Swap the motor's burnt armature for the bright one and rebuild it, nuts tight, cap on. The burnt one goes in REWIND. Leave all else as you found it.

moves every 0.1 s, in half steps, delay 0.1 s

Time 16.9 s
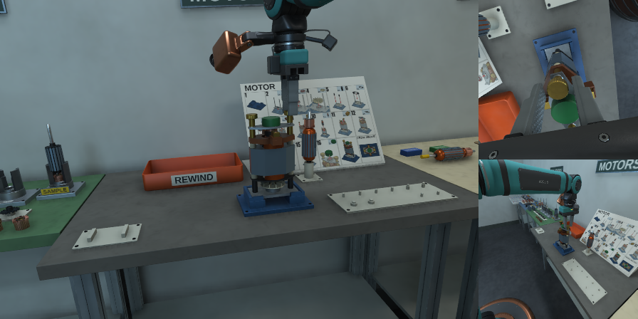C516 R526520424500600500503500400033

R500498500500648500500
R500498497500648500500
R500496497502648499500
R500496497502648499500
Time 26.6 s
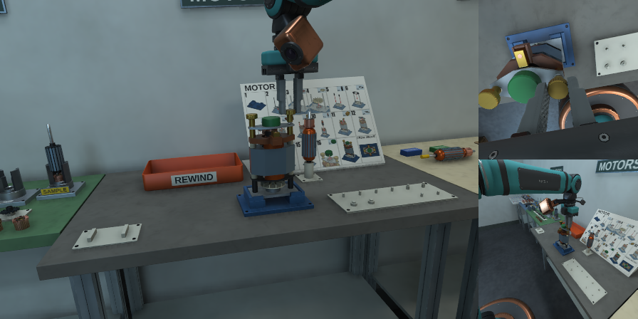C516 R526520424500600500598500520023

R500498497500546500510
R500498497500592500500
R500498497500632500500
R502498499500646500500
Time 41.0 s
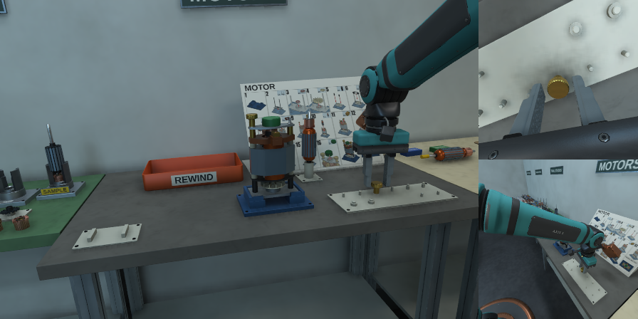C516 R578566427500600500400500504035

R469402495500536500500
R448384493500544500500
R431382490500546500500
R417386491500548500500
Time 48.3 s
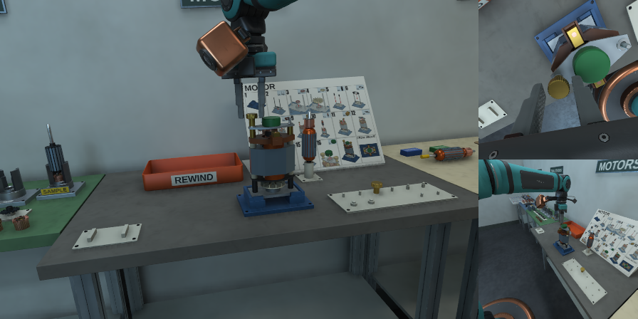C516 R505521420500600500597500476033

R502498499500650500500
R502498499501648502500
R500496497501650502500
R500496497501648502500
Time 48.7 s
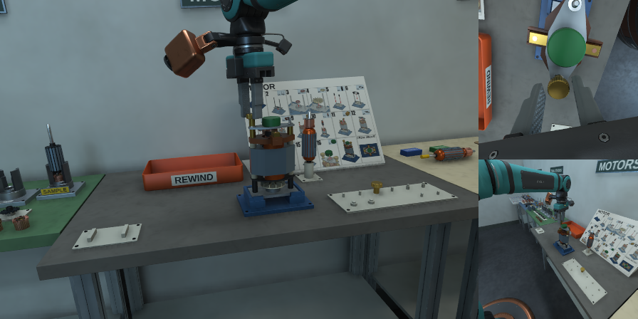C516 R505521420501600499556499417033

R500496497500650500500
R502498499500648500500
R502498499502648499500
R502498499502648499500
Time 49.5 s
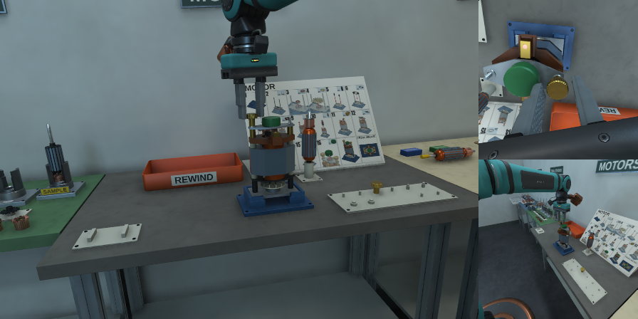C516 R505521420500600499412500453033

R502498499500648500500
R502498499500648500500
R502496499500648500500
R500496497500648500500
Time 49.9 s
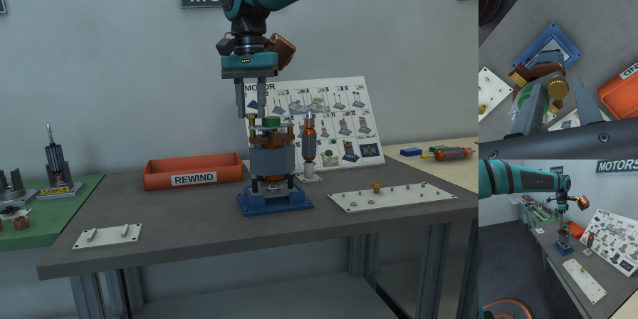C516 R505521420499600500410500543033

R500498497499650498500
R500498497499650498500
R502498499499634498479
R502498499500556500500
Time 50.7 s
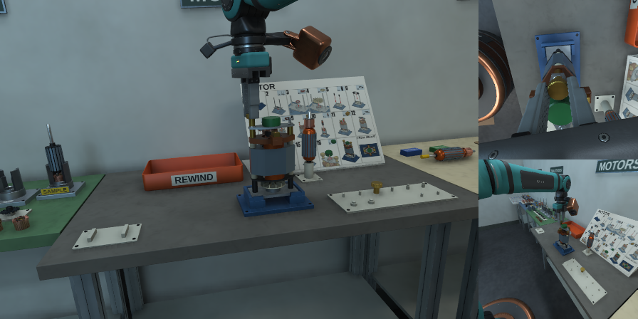C516 R505521420500600500459500591023

R502498499500352500500
R502498499500352500500
R502498499500350500500
R502498499500350500500
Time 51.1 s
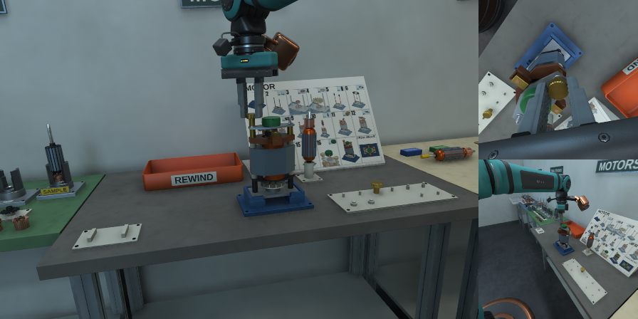C516 R505521420500600500405500531023

R502498499500350500500
R502498499500352500500
R500498500501352502500
R499498498501352502500
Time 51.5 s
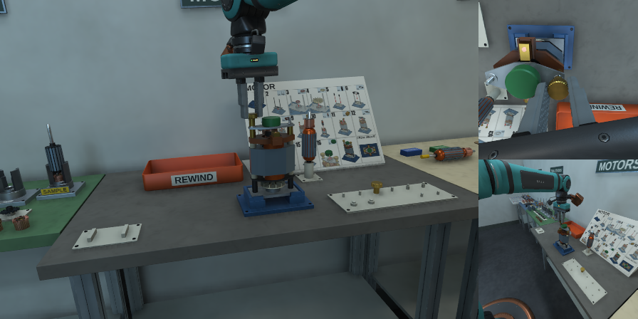C516 R505521420500600500409500459023

R499496498500350500500
R499498498500350500500
R499498498500350500500
R499498498498352501500
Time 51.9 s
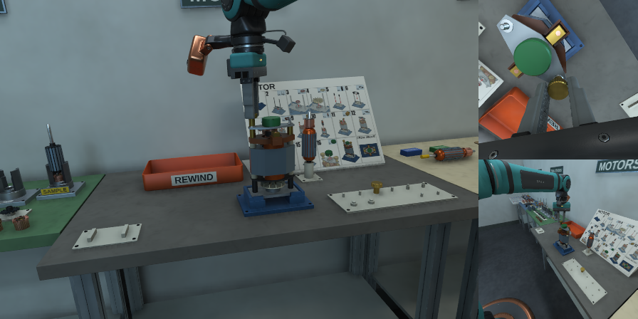C516 R505521420501600500479500402023

R499498498498352501500
R499498498498352501500
R500496497498350501500
R500498497498350501500
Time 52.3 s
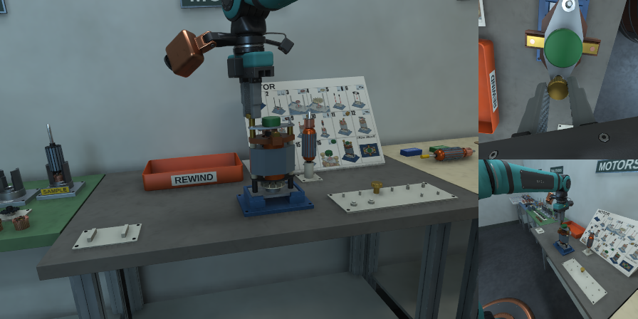C516 R505521420500600500558500419023

R500498497498350501500
R499498496500352500500
R499498496500360500500
R499498496500398500500
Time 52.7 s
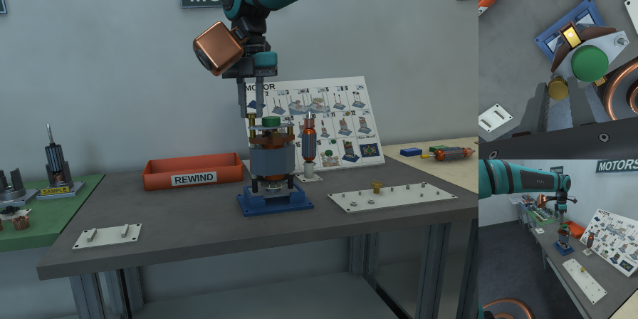C516 R505520420500600500599500489023

R500498497499442498500
hold
hold
hold
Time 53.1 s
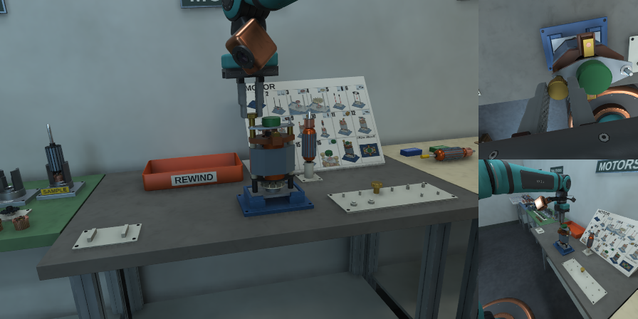C516 R505520420500600500597500524023

hold
R500498497500548500510
R500498497500594500500
R500498497500632500500
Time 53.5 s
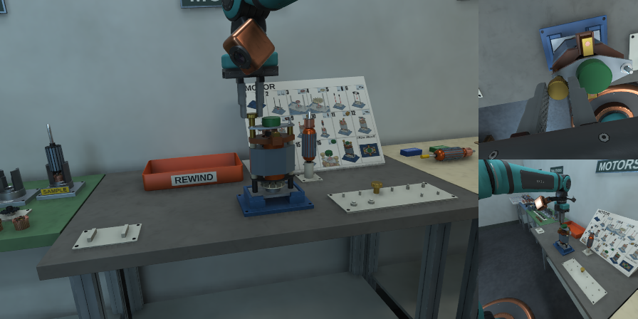C516 R505520420500600500599500513033

R500498497500644500500
R502496499500648500500
R502496499500650500500
R502496499500650500500
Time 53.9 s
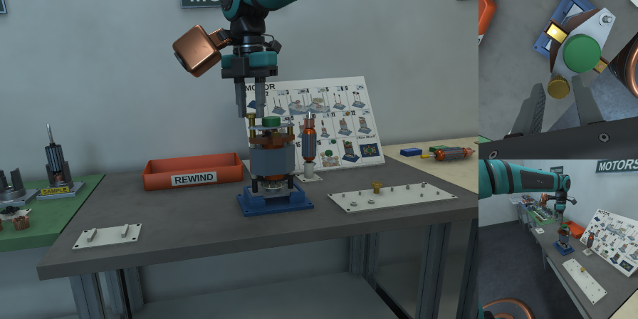C516 R505520420500600500579500439033

R502498499501650502500
R500498497501648502500
R502498496501648502500
R500498497501648502500
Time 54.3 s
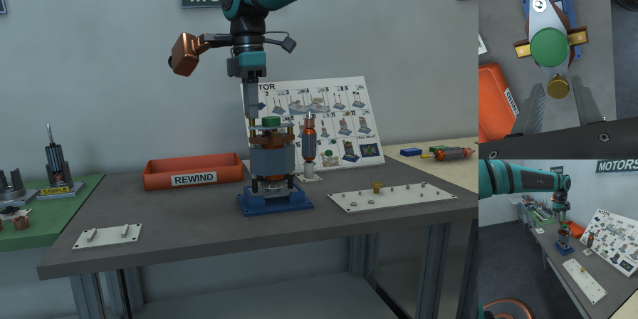C516 R505520420500600500507500400033

R502498499500650500500
R502498499502650499500
R502498499502650499500
R502498499502648499500
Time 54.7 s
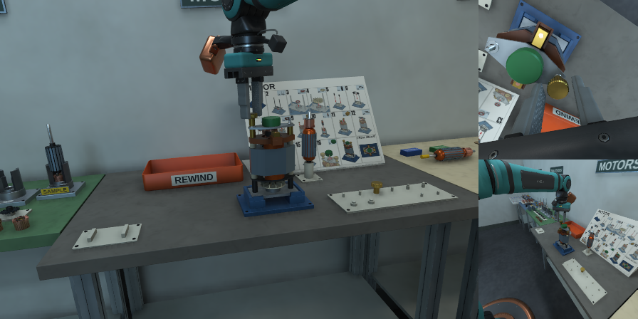C516 R505521420500600499430499428033

R500496497500648500500
R502498499500648500500
R500498497500648500500
R502498499502648499500
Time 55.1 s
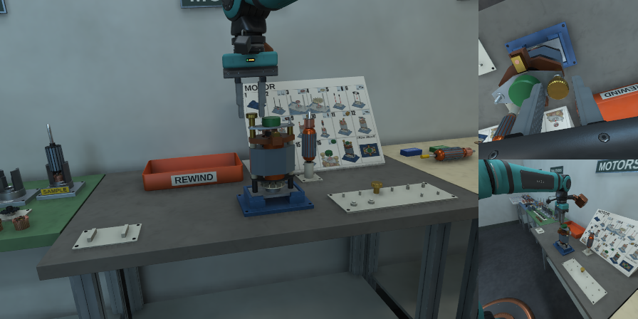C516 R505520420499600500400499503033

R500498497499648498500
R502496499499650498500
R502498499499650498500
R502498499500650500500
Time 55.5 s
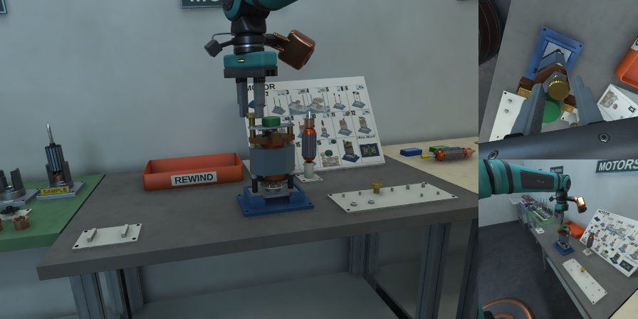C516 R505520420500600500435500576033

R500498497500634500479
R500496497500556500500
R502496499500466500500
R502496499499392498500
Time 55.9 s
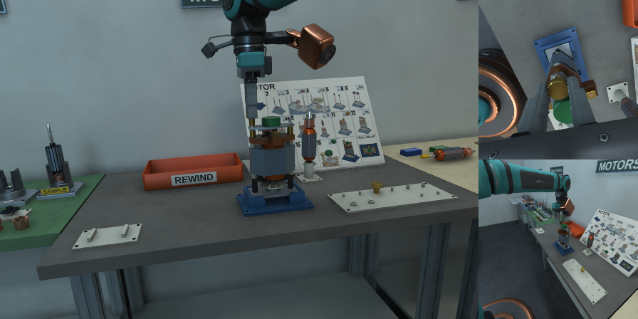C516 R505520420500600500490500600023

R500496497500360500500
R500496497500352500500
R500496497500350500500
R500496497500352500500
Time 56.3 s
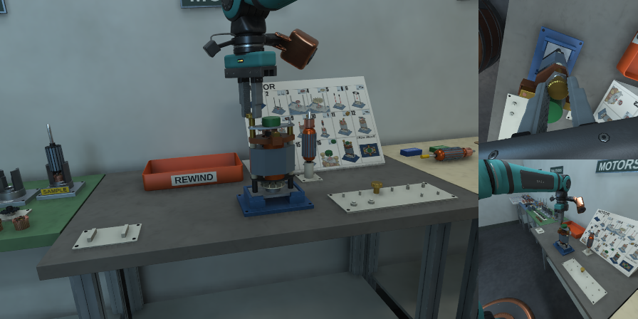C516 R505520420500600500426500567023

R500496497500350500500
R500496497500352500500
R500496497500350500500
R500496497500352500500
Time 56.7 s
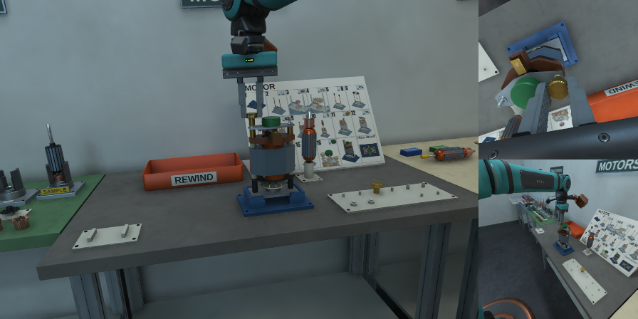C516 R505520420500600500400500500023

R500496497500350500500
R500496497500352500500
R500496497500350500500
R500496497500352500500
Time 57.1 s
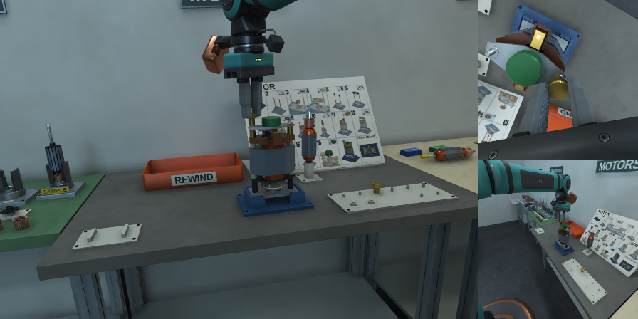C516 R505520420500600500441500419023

R500496497500350500500
R500496497500352500500
R500496497500352500500
R500496497500352500500
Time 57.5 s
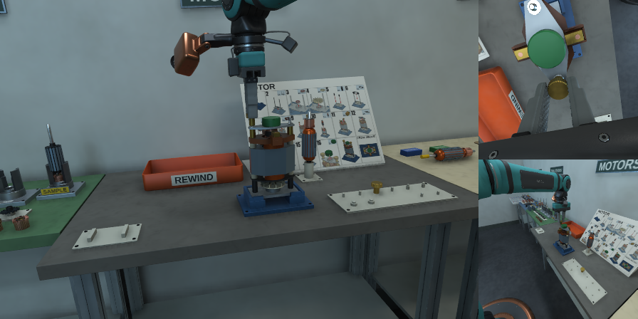C516 R505520420500600500520500402023

R500496497500350500500
R500496497500350500500
R500498497500350500500
R500498497500352500500
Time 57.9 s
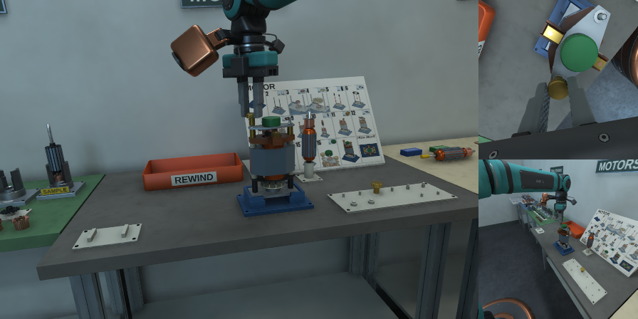C516 R505520420500600500581500441023

R500498497500360500500
R500498497500398500500
R502498499500442500500
hold
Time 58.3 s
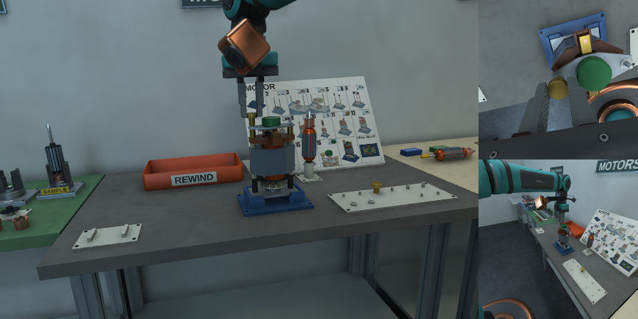C516 R505520420500600500598500518023

R500498497
hold
hold
R500498497500546500510
R500498497500594500500
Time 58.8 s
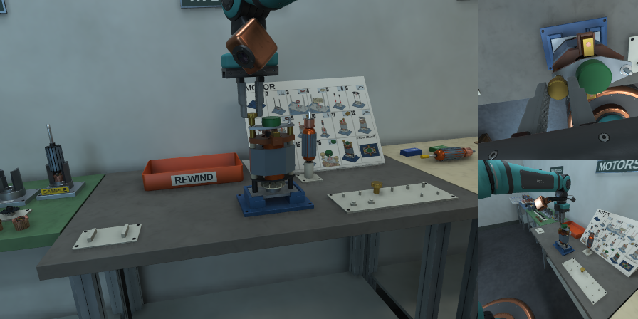C516 R505520420500600500597500524023

R502498499500632500500
R502498499498646501500
R502498499498648501500
R502496499500650500500
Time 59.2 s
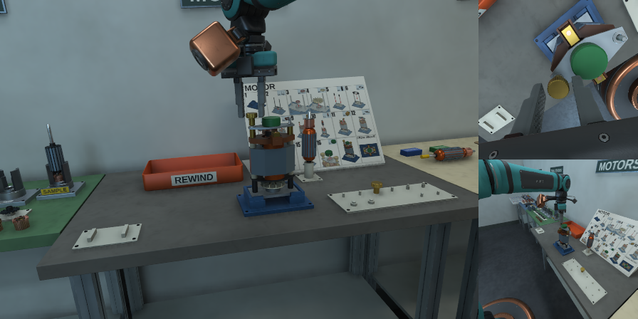C516 R505520420500600500594500466033

R502496499500648500500
R502498499501648502500
R502498499501648502500
R500498497503650500500
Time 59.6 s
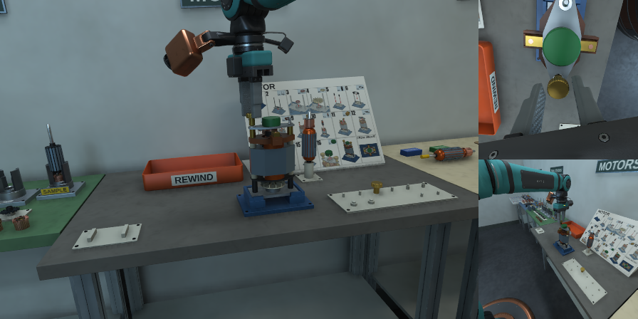C516 R505520420500600499537499407033

R500498497502650499500
R500498497502648499500
R502498499500648500500
R502496499501648502500
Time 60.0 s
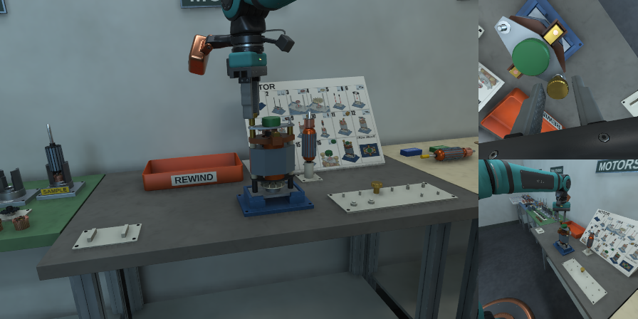C516 R505520420500600500456500410033

R502496499500650500500
R500496497502650499500
R500498497502650499500
R500498500502648499500
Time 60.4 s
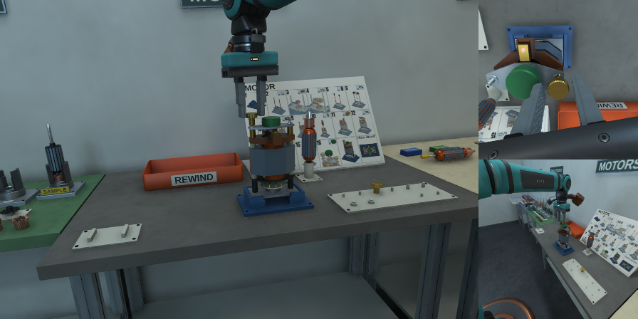C516 R505520420500600499404499472033

R502498499500648500500
R502498499500648500500
R502498499500648500500
R500498497499648498500
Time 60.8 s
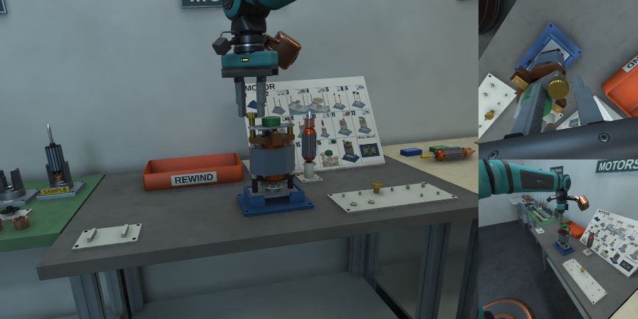C516 R505520420499600500415499553033

R500498497499648498500
R500498497499634498479
R502498499500558500500
R502498499500466500500
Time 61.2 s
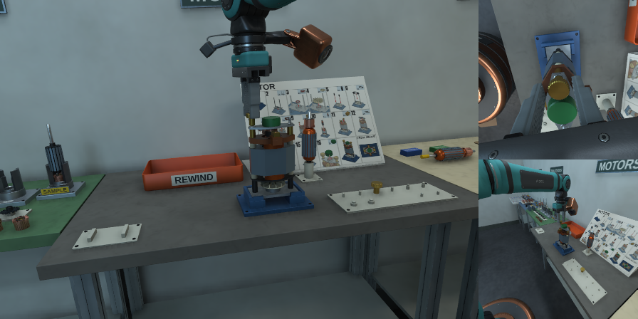C516 R505520420500600500481500598027

R502498499500394500500
R502498499500360500500
R502496499500352500500
R502496499500350500500
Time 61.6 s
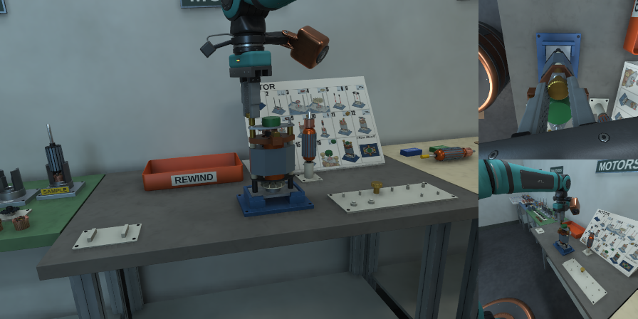C516 R505520420500600500460500591023

R502496499500352500500
R502496499500350500500
R502498499500350500500
R502498499500350500500
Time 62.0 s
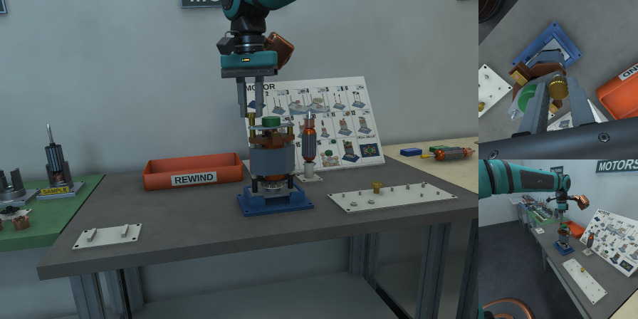C516 R505520420500600500402500521023

R500496500500352500500
R500496500500352500500
R499496498500352500500
R499496498500350500500
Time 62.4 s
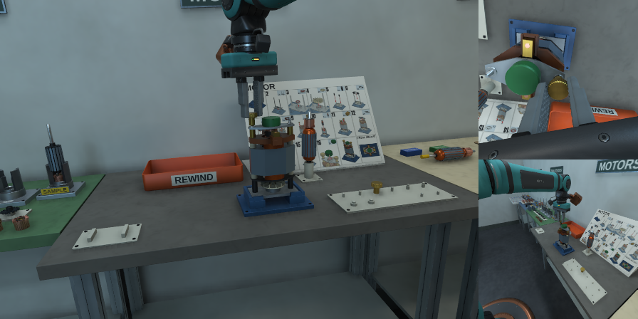C516 R505520420500600500419500441023

R499496498500350500500
R499498498500350500500
R499498498501352502500
R500496497500352503500
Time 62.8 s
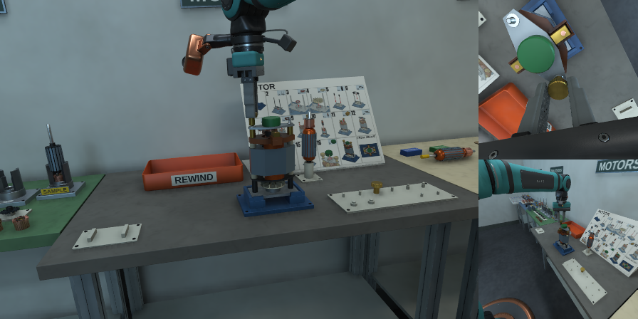C516 R505520420501600500489500401023

R500496497498352501500
R500496497500350500500
R500496497500350500500
R500498497500350500500
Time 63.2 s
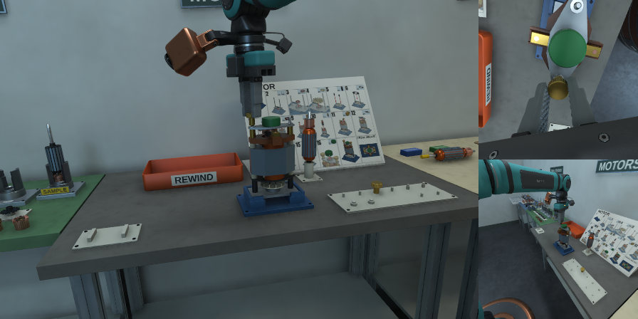C516 R505520420500600500566500425023

R500498497500352500500
R500498497500360500500
R500498497500398500500
R500498497500442500500
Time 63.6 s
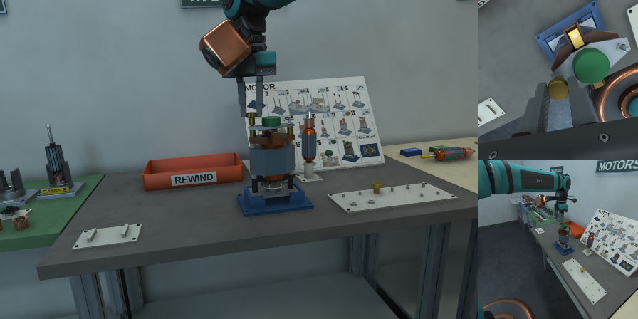C516 R505520420500600500600500499023

hold
hold
hold
hold
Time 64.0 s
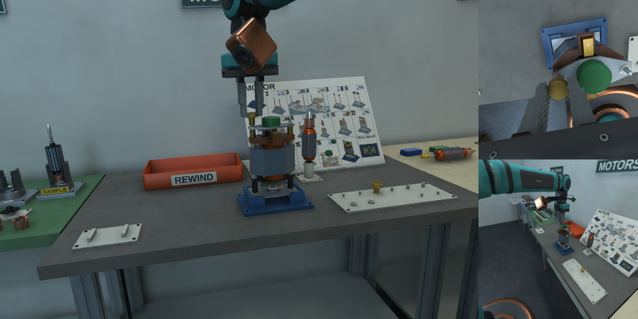C516 R505520420500600500597500524023

R500498497500548500510
R500498497500594500500
R500498497500632500500
R502498499498644501500
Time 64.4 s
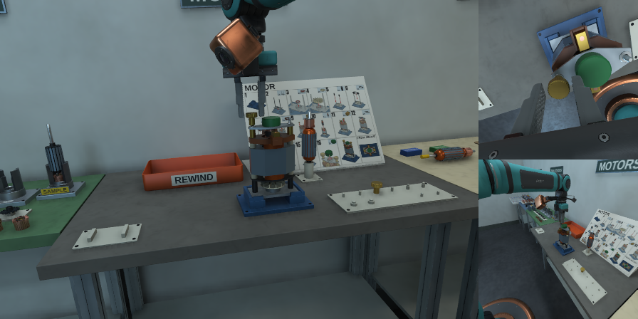C516 R505520420500600500600500495033

R502498499498648501500
R502496499501650502500
R502496499500650500500
R502496499501650502500
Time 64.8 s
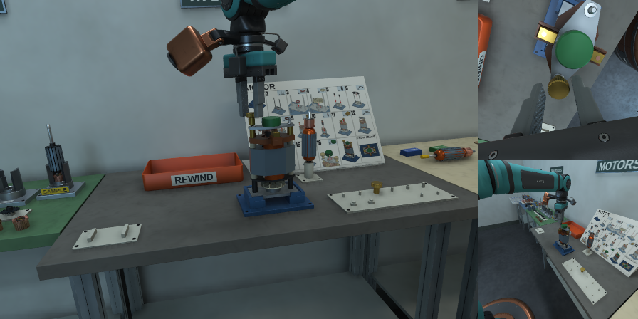C516 R505520420500600500572499431033

R502498499501648502500
R502498499501648502500
R500498497500648500500
R500498497500650500500
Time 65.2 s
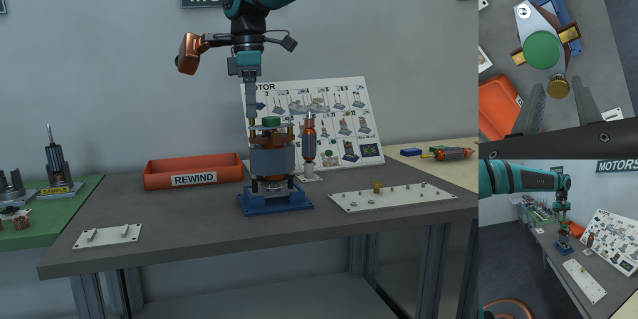C516 R505520420500600500486500401033

R500498497502650499500
R502498499502648499500
R502496499502648499500
R502498499500648500500
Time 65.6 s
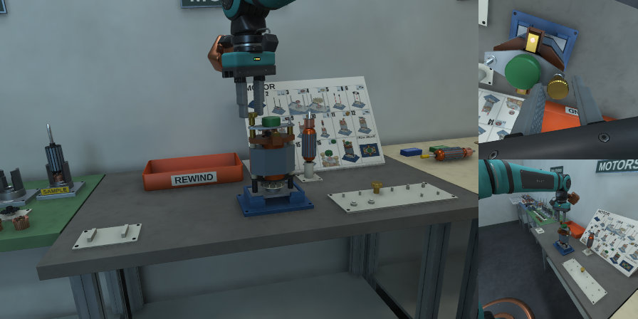C516 R505520420500600500417500444033

R500498497500650500500
R500498497500650500500
R500498497499648498500
R502498499499648498500
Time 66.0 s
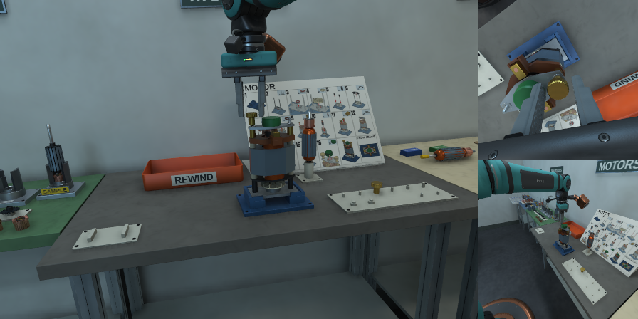C516 R505520420499600500403499524033

R502498499499648498500
R502498499502650499500
R502496499500650500500
R500496497500634500479
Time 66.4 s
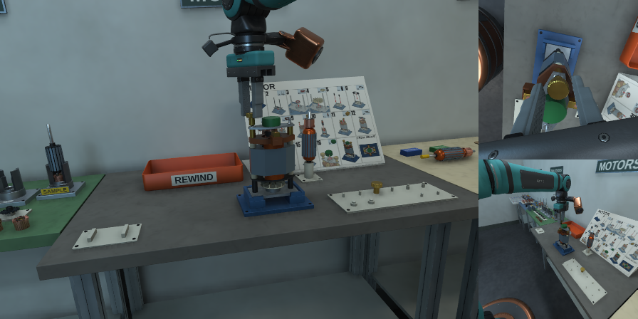C516 R505520420500600500453500588033

R502498499499556498500
R502498499499466498500
R500498497499392498500
R500498497500362500500
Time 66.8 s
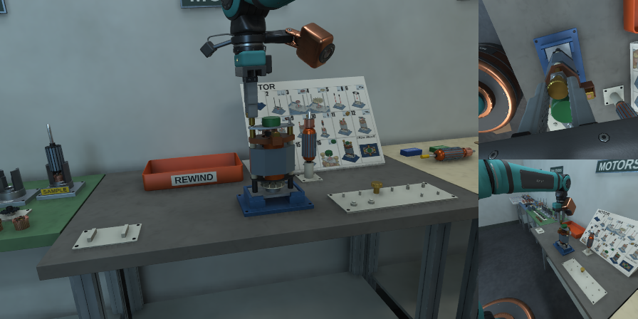C516 R505520420500600500477500597023

R500498497500352500500
R502498499500352500500
R502498499500350500500
R502498499500350500500
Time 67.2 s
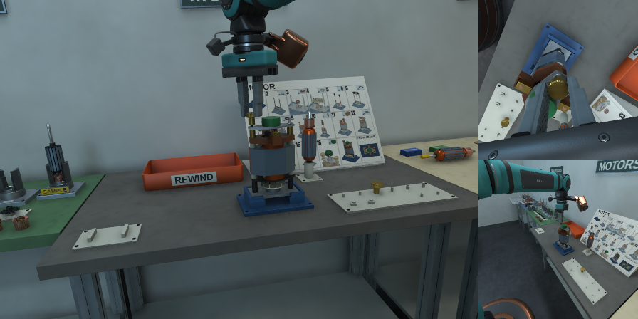C516 R505520420501600500413500550023

R502498499500352500500
R502498499498352501500
R502498499498352501500
R500498497498350501500
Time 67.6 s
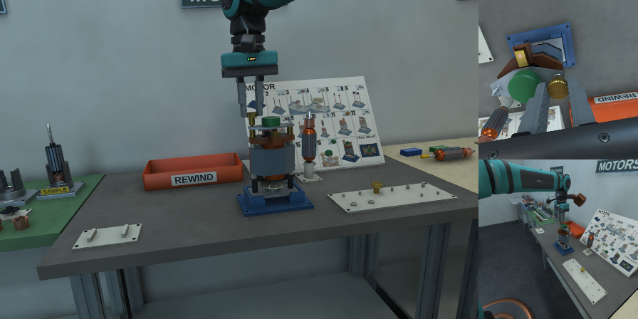C516 R505520420501600500402501479023

R500498497501350502500
R500498497500350503500
R500498497500352503500
R500498497498352501500
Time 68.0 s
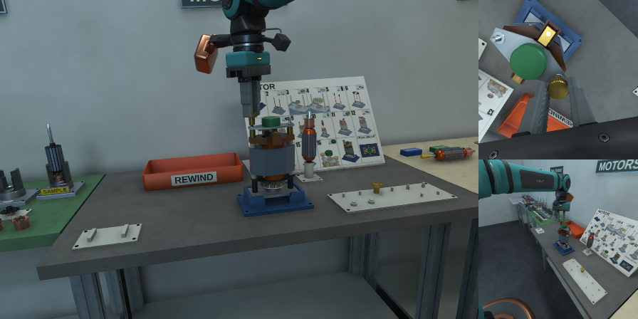C516 R505520420500600500459501409023

R500498497498352501500
R500498497498350501500
R500498497498350501500
R500498497500350500500
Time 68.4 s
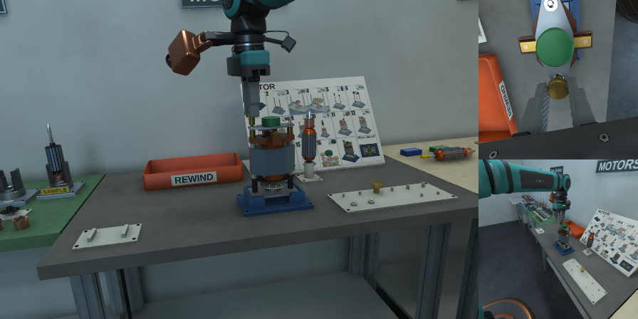C516 R505520420500600501530501405023

R500498497499352498500
R500498497499352498500
R500498497499352498500
R500498497499358498500
